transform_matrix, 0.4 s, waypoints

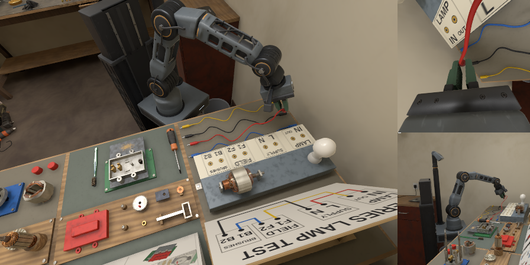R 581 124 134, 46 17 -87, -78 -40 -49, 11. Base. Camera 677 -396 643, -42 40 -82, 76 65 -8
matrix: 0.429 -0.778 0.459 0.581 -0.902 -0.398 0.168 0.124 0.051 -0.486 -0.872 0.134; gripper: 0.011
base: 0.000 0.000 0.000

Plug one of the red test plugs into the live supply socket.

matrix: 0.593 -0.629 0.503 0.583 -0.654 -0.740 -0.154 0.082 0.469 -0.237 -0.851 0.133; gripper: 0.000
base: 0.000 0.000 0.001
